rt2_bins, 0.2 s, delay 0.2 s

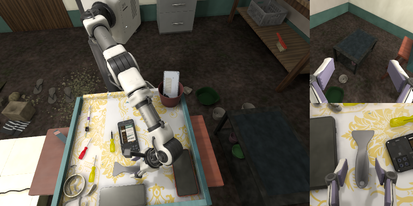R 458 -732 889, -56 -21 -80, -35 93 0, 53. L 590 317 1180, 72 -54 -43, -54 -83 14, 96. Camera 615 -863 1562, -23 54 -81, 94 34 -3

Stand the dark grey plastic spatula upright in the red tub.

0 128 128 123 128 128 128 114 128 128 128 128 128 128 0
